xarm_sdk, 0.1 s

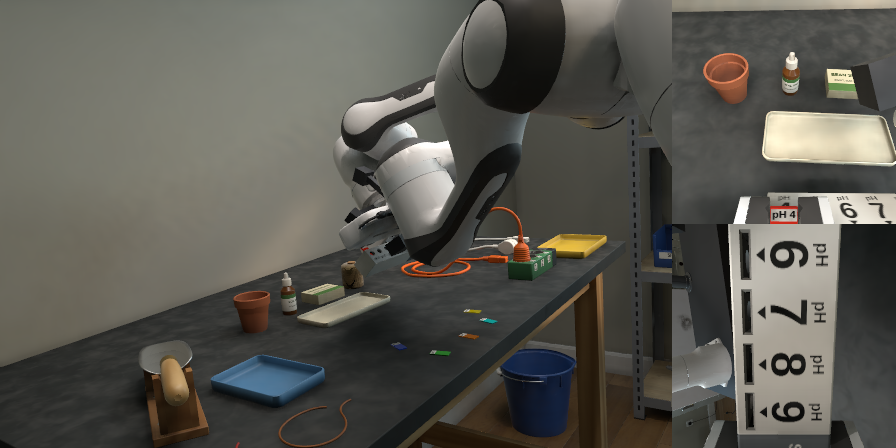R 663 -314 136, -63 37 -68, 70 -13 -71, 40. L 680 -188 168, 84 -15 -51, -17 -99 2, 14. Camera 151 728 361, 53 -83 -15, -85 -52 -9
right.set_servo_cartesian([663.0, -313.7, 135.6, -134.0, -10.4, 69.2])
right.set_gripper_position(424)
left.set_servo_cartesian([679.8, -188.5, 167.9, 178.3, -59.1, -8.2])
left.set_gripper_position(154)

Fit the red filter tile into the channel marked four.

right.set_servo_cartesian([663.0, -313.8, 135.8, -134.0, -10.5, 69.1])
right.set_gripper_position(317)
left.set_servo_cartesian([675.4, -187.8, 163.4, 178.4, -59.0, -8.3])
left.set_gripper_position(114)
